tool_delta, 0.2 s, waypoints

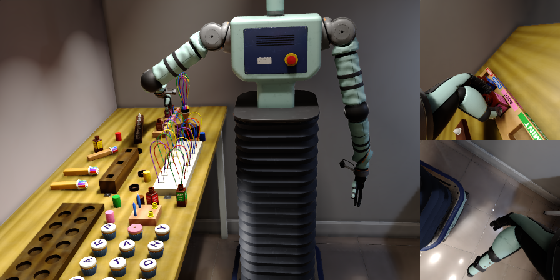R 570 1034 1765, -34 70 -63, 36 72 60, 81, tips 13 -10 103, 18 89 104, 3 90 105. L -252 711 2184, 1 100 -1, -13 -1 -99, 24, tips 13 -20 104, 18 -56 105, 3 -56 105. Base. Camera 1588, -2 37 93, 100 6 0

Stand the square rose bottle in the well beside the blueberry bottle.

R500500500t500500500i500500500m500500500 L500501501500500500485t500491498i499506498m500503499 B500500500
